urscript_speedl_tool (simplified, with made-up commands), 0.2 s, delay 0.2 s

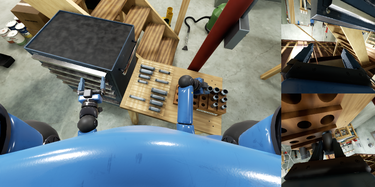R 419 675 329, 81 58 8, 3 -19 98, 32. L -244 523 308, -9 5 99, -100 0 -9, 94. Base. Head 0 66. Camera 1601, 0 91 41, 100 0 0

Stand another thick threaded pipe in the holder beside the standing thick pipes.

right: speedl(in_tool([0.015, 0.014, 0.011, 0.19, 0.03, -0.22]), a=5)
right: rq_move(194)
left: speedl(in_tool([0.000, 0.000, 0.000, 0.00, 0.00, 0.00]), a=5)
left: rq_move(0)
set_base([0.000, 0.000, 0.00])
set_head([0.00, 0.00])
